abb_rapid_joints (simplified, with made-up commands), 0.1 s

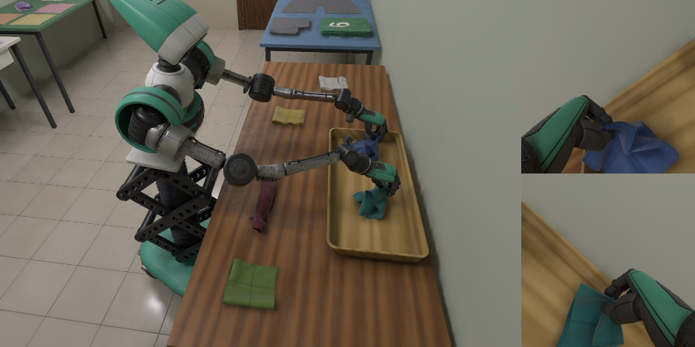R joints 72 12 -48 46 29 -44 21, 784 -123 849, 26 3 -97, 96 13 26, 0, tips 16 42 123, 21 57 125, 4 57 125, -13 52 122, -27 54 109. L joints 69 12 -38 46 21 -46 22, 788 162 846, 25 -1 -97, -97 3 -25, 0, tips 15 -42 123, 21 -55 126, 3 -54 125, -13 -49 122, -28 -50 109. Torso joints 211. Base. Camera 513 -1021 1680, -12 74 -66, 99 14 -3
T_ROB_R: MoveAbsJ [71.9,12.3,-47.8,46.4,29.4,-43.9,21.4], v10, fine, tool0;
T_ROB_R: g_MoveTo 0.0;
T_ROB_R: Set_thumb [16.2,42.2,123.1];
T_ROB_R: Set_index [21.1,57.1,125.4];
T_ROB_R: Set_middle [4.4,56.7,125.1];
T_ROB_R: Set_ring [-12.9,51.6,121.7];
T_ROB_R: Set_little [-27.5,53.7,109.4];
T_ROB_L: MoveAbsJ [69.2,11.6,-38.4,45.9,20.9,-46.4,22.1], v10, fine, tool0;
T_ROB_L: g_MoveTo 0.0;
T_ROB_L: Set_thumb [15.2,-41.9,123.3];
T_ROB_L: Set_index [20.9,-55.3,126.2];
T_ROB_L: Set_middle [3.5,-53.7,124.7];
T_ROB_L: Set_ring [-12.8,-48.7,121.9];
T_ROB_L: Set_little [-27.6,-50.3,109.1];
Set_torso [210.7];
Set_base [0.0,0.0,0.0];

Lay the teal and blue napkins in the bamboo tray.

T_ROB_R: MoveAbsJ [72.4,10.0,-48.1,42.0,26.9,-39.2,22.7], v200, fine, tool0;
T_ROB_R: Set_thumb [16.0,46.2,121.8];
T_ROB_R: Set_index [20.8,53.1,124.1];
T_ROB_R: Set_middle [3.7,55.5,124.8];
T_ROB_R: Set_ring [-12.9,52.4,121.7];
T_ROB_R: Set_little [-27.4,53.7,109.4];
T_ROB_L: MoveAbsJ [69.7,10.4,-38.4,41.9,19.7,-41.2,22.3], v200, fine, tool0;
T_ROB_L: Set_thumb [16.3,-47.2,122.0];
T_ROB_L: Set_index [20.3,-48.4,123.8];
T_ROB_L: Set_middle [3.7,-52.1,123.9];
T_ROB_L: Set_ring [-12.8,-48.6,121.9];
T_ROB_L: Set_little [-27.5,-50.3,109.1];
Set_base [0.0,-0.1,0.0];
